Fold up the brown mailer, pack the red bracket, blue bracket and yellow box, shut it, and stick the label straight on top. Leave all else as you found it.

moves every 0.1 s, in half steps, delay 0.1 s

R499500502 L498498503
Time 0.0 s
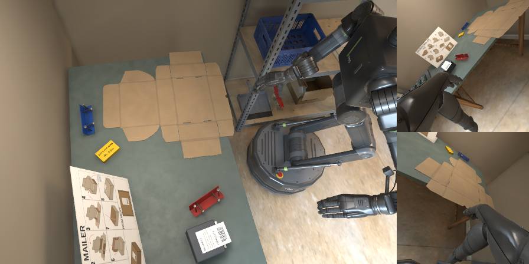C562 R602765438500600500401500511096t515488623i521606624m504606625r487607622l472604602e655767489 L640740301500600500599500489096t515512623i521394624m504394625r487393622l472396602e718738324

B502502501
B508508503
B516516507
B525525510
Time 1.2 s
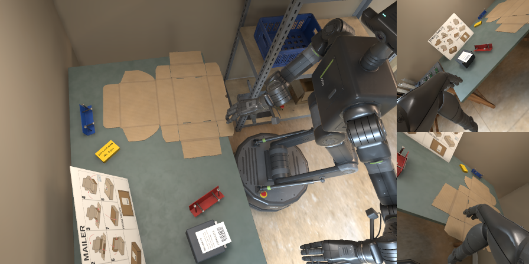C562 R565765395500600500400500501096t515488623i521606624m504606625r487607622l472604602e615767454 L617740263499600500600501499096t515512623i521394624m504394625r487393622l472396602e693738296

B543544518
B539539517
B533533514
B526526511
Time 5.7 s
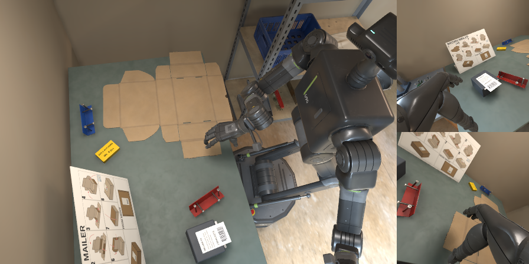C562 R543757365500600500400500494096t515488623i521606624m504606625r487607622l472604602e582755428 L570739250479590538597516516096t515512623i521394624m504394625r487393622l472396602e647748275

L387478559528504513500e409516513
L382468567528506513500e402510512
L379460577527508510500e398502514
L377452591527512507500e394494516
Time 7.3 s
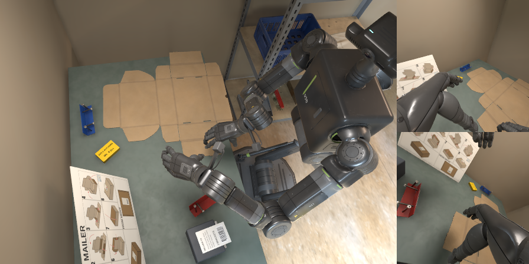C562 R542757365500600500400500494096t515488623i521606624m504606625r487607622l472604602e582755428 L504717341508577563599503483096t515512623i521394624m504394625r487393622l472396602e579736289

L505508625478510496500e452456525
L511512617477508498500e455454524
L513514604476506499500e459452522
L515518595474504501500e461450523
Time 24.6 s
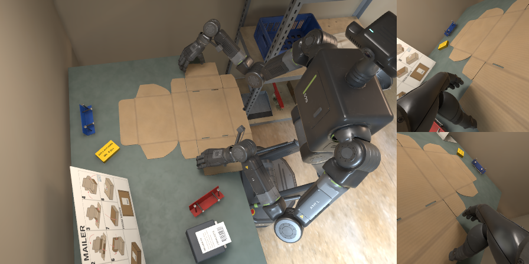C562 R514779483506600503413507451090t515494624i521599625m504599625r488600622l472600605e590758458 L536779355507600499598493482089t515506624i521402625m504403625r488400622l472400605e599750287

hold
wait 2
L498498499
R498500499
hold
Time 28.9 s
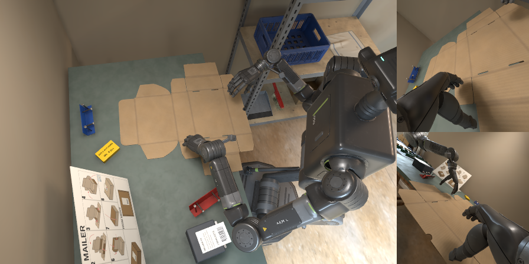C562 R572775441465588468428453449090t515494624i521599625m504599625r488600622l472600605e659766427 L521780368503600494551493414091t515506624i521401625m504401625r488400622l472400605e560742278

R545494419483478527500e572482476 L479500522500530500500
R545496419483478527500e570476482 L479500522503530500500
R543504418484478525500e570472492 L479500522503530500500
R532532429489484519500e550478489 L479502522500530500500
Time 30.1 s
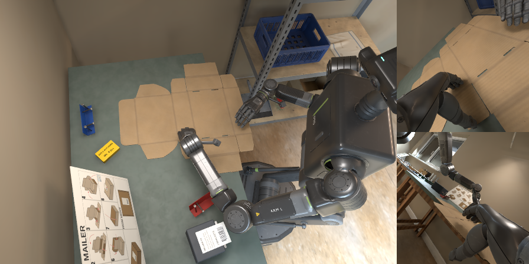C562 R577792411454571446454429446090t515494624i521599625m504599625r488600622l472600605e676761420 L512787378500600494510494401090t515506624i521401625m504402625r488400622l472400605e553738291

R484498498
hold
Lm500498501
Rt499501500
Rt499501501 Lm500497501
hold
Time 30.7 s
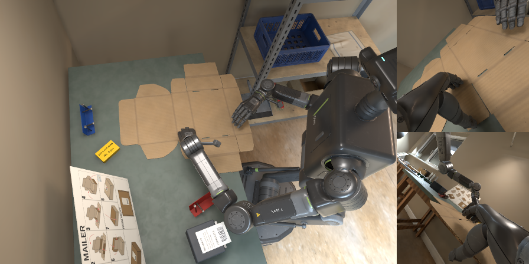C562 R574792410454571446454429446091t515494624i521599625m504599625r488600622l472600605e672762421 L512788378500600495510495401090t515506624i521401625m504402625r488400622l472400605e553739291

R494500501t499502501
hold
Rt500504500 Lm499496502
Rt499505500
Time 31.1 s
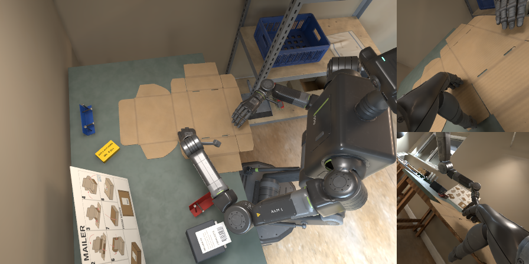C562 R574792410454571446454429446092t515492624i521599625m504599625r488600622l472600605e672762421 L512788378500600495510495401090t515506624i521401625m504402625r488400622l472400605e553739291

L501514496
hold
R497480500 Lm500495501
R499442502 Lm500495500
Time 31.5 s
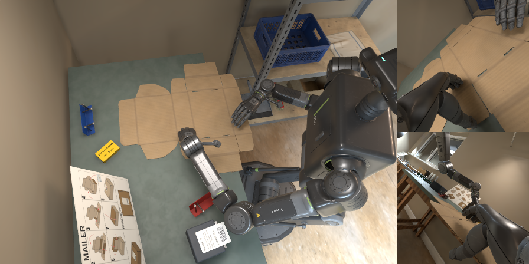C562 R574792410454571446454429446088t516496624i521599625m504599625r488600622l472600605e672763421 L512787378500600496510496401090t515506624i521401625m504402626r488400622l472400605e553739291

R497410500t498500500
R493396500
R484398498t499499500 Lm500495500
R477396498
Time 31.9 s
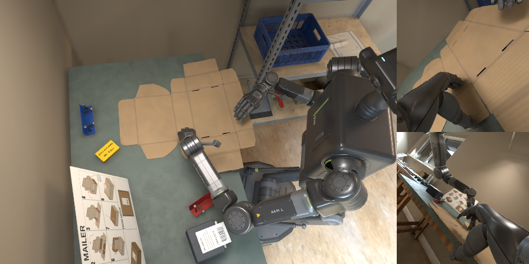C562 R573775410454571447454430446089t514495624i521599625m504599625r488600622l472600605e674761424 L512787378500600496510496401090t515506624i521401625m504401625r488400622l472400605e553739291

R468400494 Lm499495501
R459404492501500498500t500501501
R450406491505500496500e433508548 Lm499494501
R444410489506500495500
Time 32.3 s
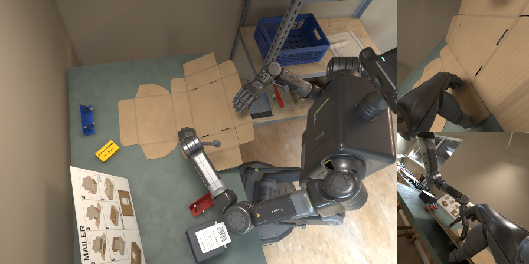C562 R567756409455572447454430445092t514492624i521599625m504599625r488600622l472600605e669761431 L512787378500600496510496401090t515506624i521401625m504401625r488400622l472400605e553739291

R435414487510500490500t501503501
R427424484515500486500t500503501
R418428480519500484500t500504501e356480571
R412436478520500483500e343470556
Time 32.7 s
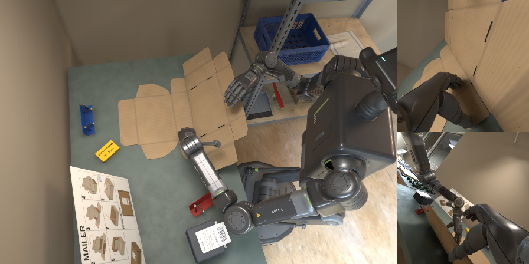C562 R557742407459578452450437441091t515493625i521599625m504599625r488600622l472600605e650761443 L512787378500600496510496401090t515506624i521401625m504401625r488400622l472400605e553739291

R408442477521500481500e339458541 Lm500493500
R405448477521500481500t500503500e344446527
R441468486513502489500
R508502503498502503500t500501499
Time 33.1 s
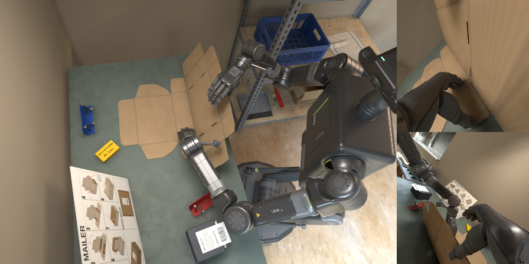C562 R538731402471589465443455432089t515496625i521599625m504599625r488600622l472600605e620754452 L512787378500600496510496401090t515506624i521401625m505401625r488400622l472400605e553739291

R567534517485500514500 Lm498493501
R589548523479500519500
R587554524479500519500t499499500e656542456 Lm498493501
R581560522479500519500e651532440
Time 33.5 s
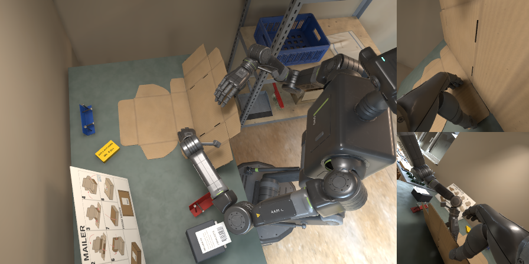C562 R549736405464583457446444437088t516496624i521599625m504599625r488600622l472600605e632757450 L512787378500600496510496401090t515506624i521401625m504401625r488400622l472400605e553739291

R571566518481500516500
R563574516486500512500t499500500
R555582516490500507500 Lm499493500
R552586513492498507500 Lm499493500
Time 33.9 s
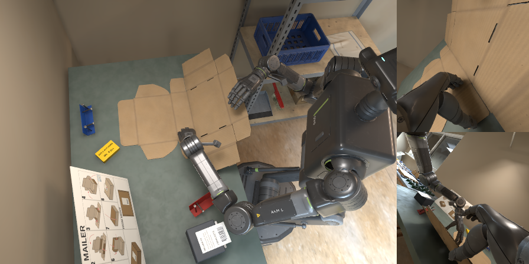C562 R563749408456574449452432444090t515495624i521599625m504599625r488600622l472600605e659762439 L512787378500600496510496401091t515506624i521401625m504400625r488400622l472400605e553739291

R543584512 L500492500
R531576508498500503500 L500452503494498498500
R518570506 L513434522496496499500m500496500
R515568506 L539446551497490500500m501504500
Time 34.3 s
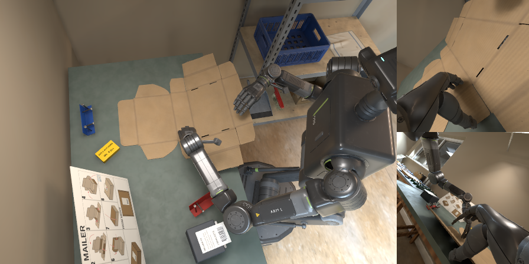C562 R570764410454570446455429446090t515495624i521599625m504599625r488600622l472600605e672761430 L513782378500600494510494401094t515506624i521401625m503394626r488400622l472400605e552738291

R511566508 L567482574498488499500m501506500
R508566516 L579494585498486499500
R502564521 L579500585500486500500m500503500
R497564525 L579500585500486500500
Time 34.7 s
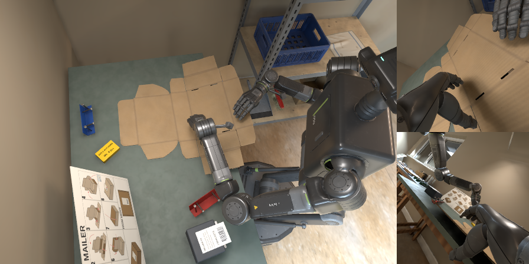C562 R572776412454570446455429446090t515495624i521599625m504599625r488600622l472600605e674761427 L523778390501600493517493402091t515506624i521401625m504399626r488400622l472400605e552739298

R497564525 L570514576500486500500
R498564523 L558534563500490500500
R497550525501500498500 L538552540500492500500
R494528528 L517548517
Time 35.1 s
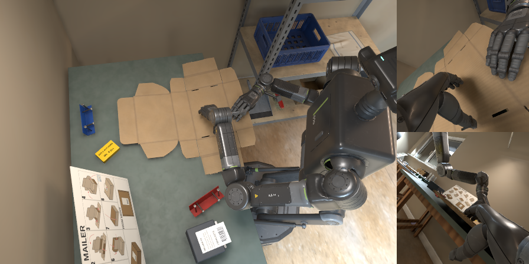C562 R572790417454570446455429446090t515495624i521599625m504599625r488600622l472600605e671762427 L537782406502600493526493404090t515506624i521401625m504401626r488400622l472400605e556743309

R492506534 L503542502
R494498535 L498538496
R494498528 L499536494
L500534493m500497501
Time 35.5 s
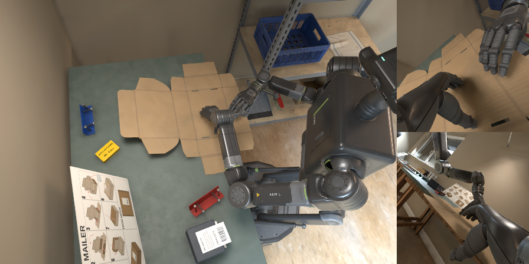C562 R571792423454571446455429446090t515495624i521599625m504599625r488600622l472600605e668762430 L538788409500600496528496404089t515506624i521401626m504404624r488400622l472400605e560746311

Lm500496502
Lm500495502
Lm500494502
hold
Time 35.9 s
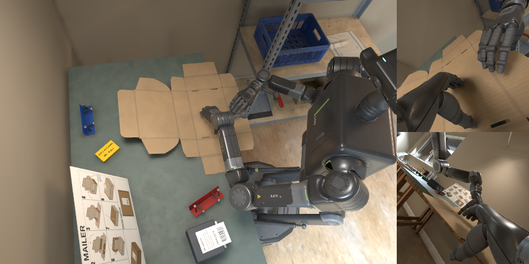C562 R571792424454571446454429446090t515495624i521599625m504599625r488600622l472600605e667762432 L538788409500600498528499404088t515506624i521402626m504404624r488400622l472400605e560747310

Lm501492503
R497486510496498502500 Li501499500
R496462529491496506500 Lm501491503
R495440544488494509500 Li501499499m500490502
R492432548487494511500t499500500 Lm500489502
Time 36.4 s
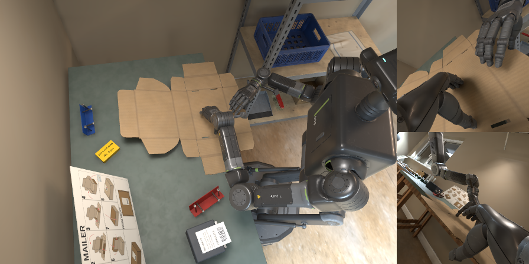C562 R571788427453568443457426448090t516494624i521599625m504599625r488600622l472600605e666762433 L538788409499600499528499404089t515506624i521401626m504405625r488400622l472400605e560747310

R482430534494498505500 Li499500500m500488502
R469428515505506496500 Lm500489502
R456434495515514486500t497504501 Lm501492502
R451448489520520483500t496506502
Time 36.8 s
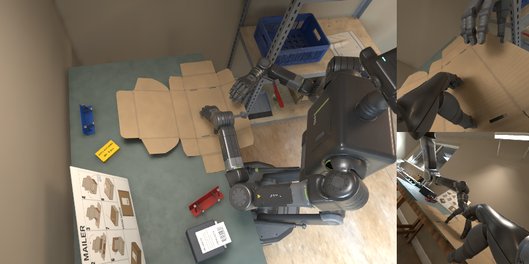C562 R568775432452567443457425449094t517490623i521599625m504599625r488600622l472600605e664761438 L538788409499600499528499404092t515506624i521401625m503399625r488400622l472400605e560747310

R448464489520526480500t496507502 Lm502494502
R450474491520528480500t497508502 Lm502495502
R449482492517528480500t498509502 Lm502496502
R449488492517526480500t499509502e476500512 Lm502497502
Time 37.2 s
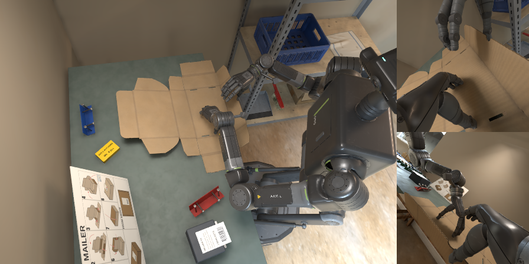C562 R560769431454578458442437448094t514490624i521599625m504599625r488600622l472600605e664759442 L538788409499600499528499404092t515506624i521401625m504397625r488400622l472400605e560747310

R446492493517528477500t500509502 Lm502498502
R445498494515526476500t500510502 Lm502499502
R443504493515526476500 Lm502500502
R442508495515526473500t500511502 Lm502501502
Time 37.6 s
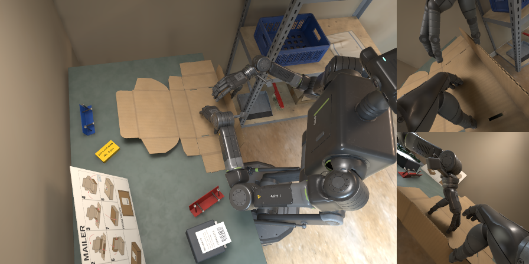C562 R551768430460588475425453454093t514491624i521599625m504599625r488600622l472600605e658759444 L538788409499600499528500404093t515506624i521401625m504396625r488400622l472400605e560747310

R441512496512528474500 Lm502502502
R441516499511530475500t501510502
R442524502508532479500t500510502 Lm502503502
R443530503506532482500t500510502 Lm502504502
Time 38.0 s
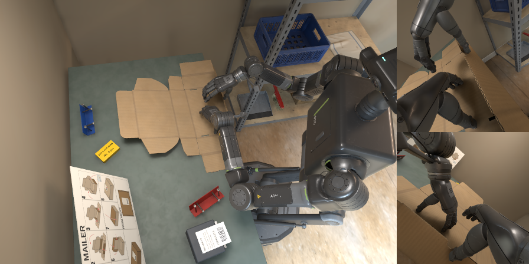C562 R539771430473596490410472468091t515494624i521599625m504599625r488600622l472600605e645762443 L538788409499600499528500404093t515506624i521401625m504396625r488400622l472400605e561747310

R453534503504528488500 Lm502505502
R472532502503516492500 Lm502506502
R487530501 Lm502507502
R494532501t500509501 Lm502508503
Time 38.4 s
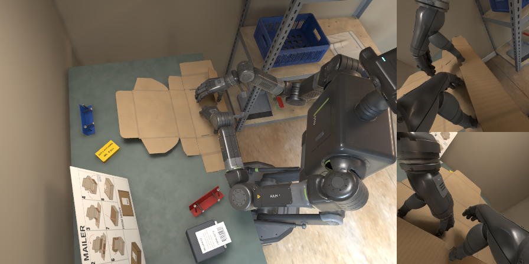C562 R533775431479598497404479482090t515494625i521599625m504599625r488600622l472600605e636764438 L538788409499600499528499404093t515506624i521401625m504396624r488400622l472400605e561747310

R503520502500498497500 Lm502510503
R520496507500496493500 Lm503511503
R538484516501494488500 Lm503512503
R553488526502490487500e528490530 Lm503513503
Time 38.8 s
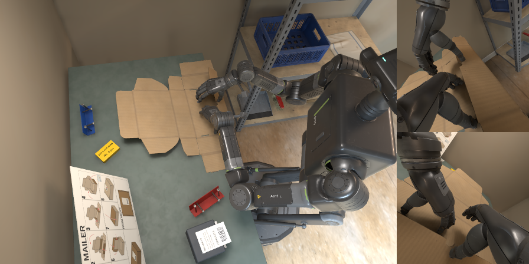C562 R535775432483598497403482481085t515499625i521599625m504599625r488600622l472600605e636763439 L538788409499600499528500404093t515506624i521401625m504396624r488400622l472400605e561747310

R557512534502486487500t499502500 Lm502513503
R548540540502484487500t499500500 Lm502513503
R535558543502482487500t499498500 Lm502514503
R530564544502482487500t499498500
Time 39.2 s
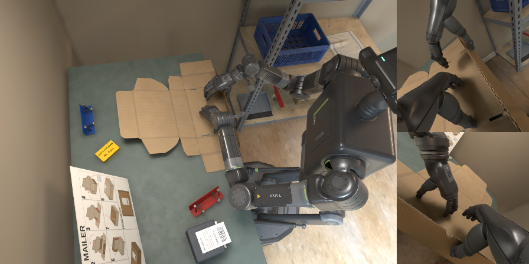C562 R545778438491600498404491473085t516500625i521599625m504599625r488600622l472600605e642761445 L538788409499600499528500404092t515506624i521401625m504397625r488400622l472400605e560747310

R522556534503484490500t499498500 Lm502515503
R513546517t499498500
R506536505t499498499 Lm502515503
R509532502t499498499
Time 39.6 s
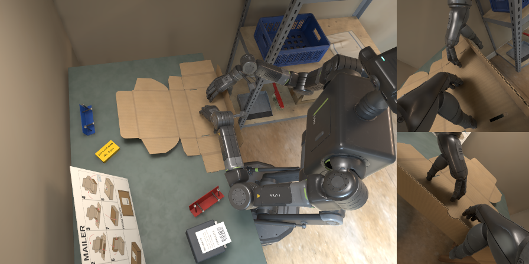C562 R549788444497600499407496465088t515496625i521599625m504599625r488600622l472600605e646759449 L538788410499600499528500404091t515506624i521401625m504398625r488400622l472400605e560747310

R510524500 Lm502516502
Rt500498500 Lm502516502
Lm502517502
Rt501499500m500496502
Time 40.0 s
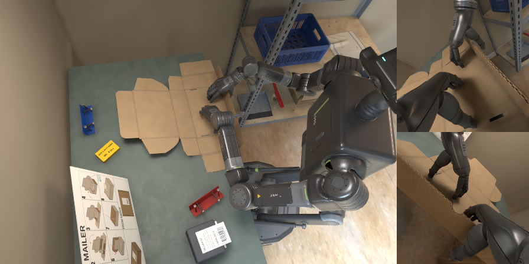C562 R550790444494600499407494465092t514494624i521600625m504603624r488600622l472600605e649759448 L538788409499600499528500404092t515506624i521401625m504398625r488400622l472400605e560747311

R501516498m500495502 Lm502518502
Rt501500500 L505524484t500497500i500502500m501511501r500503500l500499500
Ri500498500m500494502 L503492475488500493500t500492500i500508500r500508500l500504502
Rm500494503 L499454464491498496500t500488500i500511500m501513500r500512500l501508504
Ri500499501m500493503 L484436454503492502500t500489500i501511500m500512500r500512500l501511504
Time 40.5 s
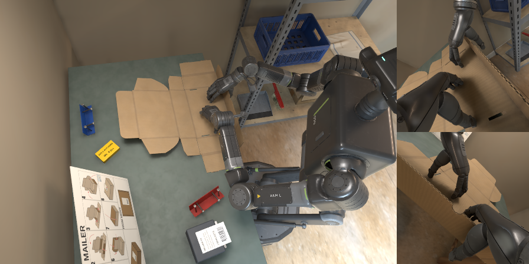C562 R550790444493600498407493465092t515494624i521600625m504602624r488600622l472600605e649759448 L539788408500600497528498404085t515502625i520404626m504400625r488404622l472401605e560747310

Rt500501500 L471438449516484509500t500489500i501511500m500510500r500512500l500511502e492496432
R504518498m500493502 L464464441523480512500t500498500i500501500m500501500r500504500l500506501
Ri500500499 L460474443527478515500t500489500i500505500m500504500r500503500l500505500
Rm500492502 L460482443525478516500t500498500m500504500r500502500l500504500
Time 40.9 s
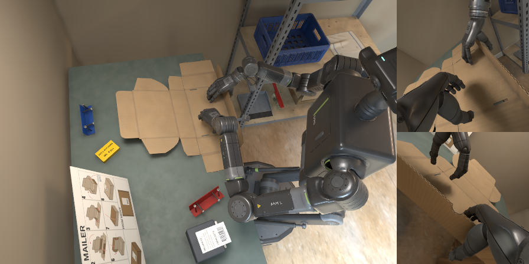C562 R550790444492600498407492465091t515494624i521599626m504601625r488600622l472600605e650759448 L534777399494600505537507407059t515490625i521417626m504415625r488418622l472415609e559746298

L460484446525478516500t500497500l500503500
Ri500501500m500492502 L462484447525478516500m500501500
Rm500491502 L462484447527478515500t500488498i500506499m500502499
L462484447528476516500t500500499i500501500m500503500
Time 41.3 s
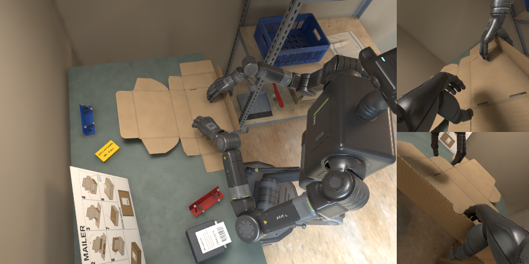C562 R550790444492600498407492465091t515494624i521599625m504601625r488600622l472600605e650759448 L527773389482596521548527417052t515486625i521420626m504418625r488420622l473418609e566750284

L459484448528476516500t500503500i500499500
Rm500491502 L461486449527478517500
Rm500490502 L459488448525478516500
L455502442524478515500
